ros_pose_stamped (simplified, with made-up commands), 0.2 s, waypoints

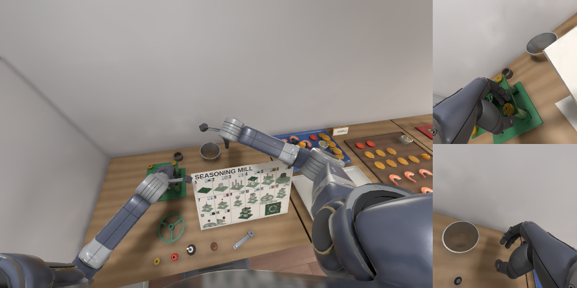R 524 -139 222, 0 0 -100, 93 -36 0, 32, tips 15 23 124, 24 70 125, 6 70 126, -10 40 66, -21 39 60. L 410 137 137, 0 0 -100, -100 -3 0, 30, tips 15 -24 124, 24 -70 126, 6 -69 126, -10 -40 66, -22 -39 59. Base. Camera 108 -12 762, 61 -10 -79, -17 -99 0
right_pose: {position: {x: 0.5237, y: -0.1385, z: 0.2225}, orientation: {x: -0.826, y: -0.563, z: -0.001, w: 0.001}}
right_gripper: {position: 0.0317}
right_thumb: {thumb_x: 0.0149, thumb_y: 0.0234, thumb_z: 0.1243}
right_index: {index_x: 0.0235, index_y: 0.0703, index_z: 0.1251}
right_middle: {middle_x: 0.0062, middle_y: 0.0699, middle_z: 0.1256}
right_ring: {ring_x: -0.0098, ring_y: 0.0404, ring_z: 0.0663}
right_little: {little_x: -0.0215, little_y: 0.0390, little_z: 0.0595}
left_pose: {position: {x: 0.4101, y: 0.1368, z: 0.1369}, orientation: {x: -0.719, y: 0.696, z: 0.001, w: 0.001}}
left_gripper: {position: 0.0303}
left_thumb: {thumb_x: 0.0151, thumb_y: -0.0242, thumb_z: 0.1243}
left_index: {index_x: 0.0241, index_y: -0.0695, index_z: 0.1257}
left_middle: {middle_x: 0.0065, middle_y: -0.0695, middle_z: 0.1255}
left_ring: {ring_x: -0.0099, ring_y: -0.0401, ring_z: 0.0660}
left_little: {little_x: -0.0215, little_y: -0.0392, little_z: 0.0595}
base: {forward: 0.0000, left: 0.0000, turn_left: 0.000}

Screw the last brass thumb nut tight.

right_pose: {position: {x: 0.5235, y: -0.1391, z: 0.2224}, orientation: {x: -0.826, y: -0.563, z: 0.000, w: 0.002}}
right_gripper: {position: 0.0315}
right_thumb: {thumb_x: 0.0150, thumb_y: 0.0232, thumb_z: 0.1243}
right_index: {index_x: 0.0240, index_y: 0.0708, index_z: 0.1254}
right_middle: {middle_x: 0.0063, middle_y: 0.0698, middle_z: 0.1256}
right_ring: {ring_x: -0.0098, ring_y: 0.0404, ring_z: 0.0658}
right_little: {little_x: -0.0212, little_y: 0.0391, little_z: 0.0590}
left_pose: {position: {x: 0.4106, y: 0.1358, z: 0.1355}, orientation: {x: -0.718, y: 0.696, z: 0.002, w: 0.001}}
left_gripper: {position: 0.0209}
left_thumb: {thumb_x: 0.0151, thumb_y: -0.0292, thumb_z: 0.1243}
left_index: {index_x: 0.0241, index_y: -0.0635, index_z: 0.1257}
left_middle: {middle_x: 0.0065, middle_y: -0.0645, middle_z: 0.1255}
left_little: {little_x: -0.0213, little_y: -0.0392, little_z: 0.0596}
